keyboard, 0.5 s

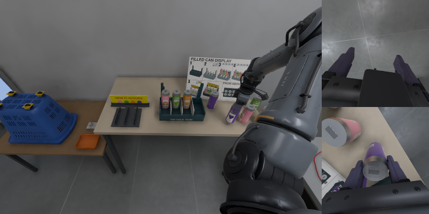R 437 580 573, 0 100 0, -47 0 -88, 53. L -451 776 -83, 0 100 0, 34 0 94, 94. Base. Head -70 45. Camera 1522, 0 71 71, 100 0 0

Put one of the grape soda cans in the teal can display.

R> a81 r47 w50 q19 x10
